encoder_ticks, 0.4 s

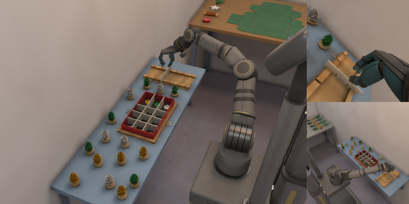R joints -94 -56 -105 67 -34 55 -30, 496 -355 78, 6 0 -100, 100 1 6, 16, tips 13 25 104, 18 54 105, 3 54 105. Torso joints 420. Base. Camera 13 876 966, 31 -69 -65, -91 -41 0
982,1414,851,2806,1664,2674,1703,16,13,25,104,18,54,105,3,54,105,420,0,0,2048

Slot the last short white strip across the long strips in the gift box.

1001,1390,834,2867,1648,2612,1703,16,13,25,104,18,54,105,3,53,105,420,0,0,2048
